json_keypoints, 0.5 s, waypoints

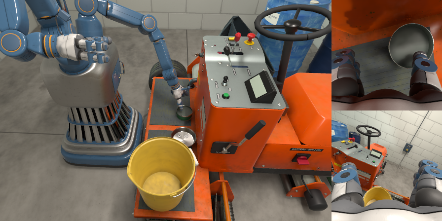R 297 -448 764, 98 19 -7, 20 -94 27, 115, tips 0 -72 116, 15 70 117, -15 70 117. L 562 80 80, 42 -10 -90, -19 -98 2, 113, tips 0 64 119, 15 -71 117, -15 -71 117. Camera 496 -995 1073, -3 70 -71, 100 5 0
{"right": {"points": [179.7, -470.5, 771.9, 283.6, -384.4, 745.1, 310.8, -510.9, 781.9], "thumb": [0.0, -71.6, 115.8], "index": [15.3, 70.4, 117.4], "middle": [-15.3, 70.4, 117.4]}, "left": {"points": [511.9, 92.6, 188.0, 549.5, 15.1, 81.4, 574.9, 145.2, 78.2], "thumb": [0.0, 64.5, 119.0], "index": [15.2, -70.7, 117.3], "middle": [-15.2, -70.7, 117.3]}}

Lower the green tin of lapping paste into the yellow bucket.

{"right": {"points": [179.8, -470.5, 771.7, 283.7, -384.4, 744.9, 310.9, -510.9, 781.8]}, "left": {"points": [514.8, 40.4, 170.2, 543.8, -38.5, 61.3, 583.2, 90.2, 61.7], "thumb": [0.0, 71.4, 115.9]}}
